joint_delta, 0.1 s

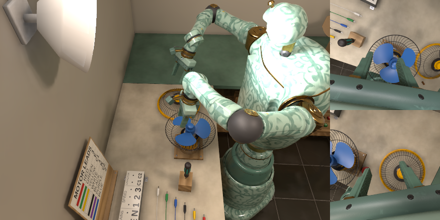R joints 93 65 -85 132 -130 89 15, 424 -221 1095, 36 19 -91, 46 -89 0, 60. L joints 124 25 -113 111 -103 82 -121, 442 80 1126, 20 -2 -98, 3 -100 3, 50. Torso joints 391. Base. Camera 552 761 1964, -4 -66 -75, -100 8 -2

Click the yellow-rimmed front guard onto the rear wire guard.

R430562479516478418482500 L522533508504485517630500
